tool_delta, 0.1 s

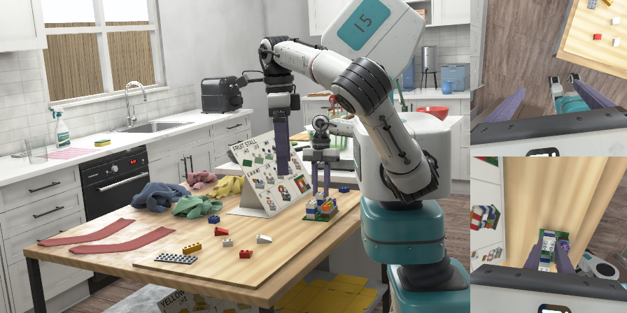R 271 576 1993, -8 98 -16, 88 0 -47, 30. L 91 286 1267, 0 100 0, 12 0 99, 128. Base. Camera 657, -2 20 98, 100 8 0

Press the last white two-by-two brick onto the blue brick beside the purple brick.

R500500502500500500489 L500500500 B500500500
